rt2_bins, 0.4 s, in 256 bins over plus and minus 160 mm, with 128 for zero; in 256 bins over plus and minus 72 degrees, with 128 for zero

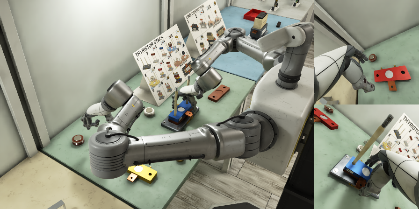R 474 -97 66, 0 0 -100, 100 1 0, 86, tips 11 1 134, 26 104 137, 7 104 135, -11 47 60. L 650 280 136, -1 0 -100, -94 -33 1, 82, tips 11 -2 134, 25 -100 136, 7 -100 136, -11 -44 71. Base. Camera -81 903 987, 46 -64 -62, -81 -58 0

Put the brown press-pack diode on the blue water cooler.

0 128 128 196 128 128 128 4 128 122 128 128 133 127 128 131 128 128 126 135 203 146 96 128 128 139 54 128 128 128 128 128 128 128 128 128 128 128 128 128 128 128
